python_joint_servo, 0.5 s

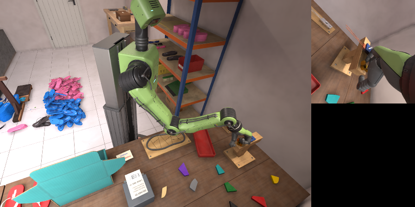R joints 33 -4 95 -87 -39, 639 -137 158, 20 -31 -93, 84 54 0, 31, tips 15 15 107, 16 79 106, 6 43 72, -10 40 64. Torso joints 693. Base. Camera 322 -705 831, -19 73 -66, 96 29 4
arm.servo_j([0.584, -0.077, 1.661, -1.517, -0.686])
arm.gripper.move(0.031)
arm.move_thumb(0.015, 0.015, 0.107)
arm.move_index(0.016, 0.079, 0.106)
arm.move_middle(0.006, 0.043, 0.072)
arm.move_ring(-0.010, 0.040, 0.064)
torso.move(0.693)
base.move(0.000, 0.000, 0.000)

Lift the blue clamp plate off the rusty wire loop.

arm.servo_j([0.605, -0.083, 1.657, -1.535, -0.692])
arm.gripper.move(0.032)
arm.move_thumb(0.016, 0.016, 0.106)
arm.move_index(0.015, 0.083, 0.107)
arm.move_middle(0.006, 0.044, 0.073)
arm.move_ring(-0.010, 0.040, 0.065)
base.move(0.000, 0.000, 0.001)
